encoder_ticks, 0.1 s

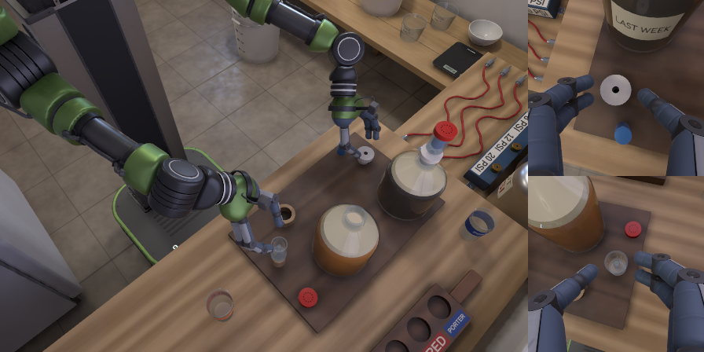R joints -13 3 80 50 -62 55, 574 -27 155, 57 18 -80, 30 -95 0, 41, tips 0 -29 145, 12 29 146, -12 29 146. L joints 25 1 71 50 -64 38, 543 335 79, 56 15 -81, 12 -99 -9, 50, tips 0 34 145, 12 -33 147, -12 -33 147. Torso joints 842. Base. Camera 780 -231 853, -38 35 -86, 69 72 -1
1905,2087,2955,2621,1347,2672,41,0,-29,145,12,29,146,-12,29,146,2330,2063,2852,2620,1323,2477,50,0,34,145,12,-33,147,-12,-33,147,842,0,0,2048

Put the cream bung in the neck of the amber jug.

1903,2116,2872,2645,1382,2625,42,0,-30,145,12,29,146,-12,29,146,2328,2106,2753,2643,1360,2429,51,0,35,146,12,-33,147,-12,-33,147,842,0,0,2048
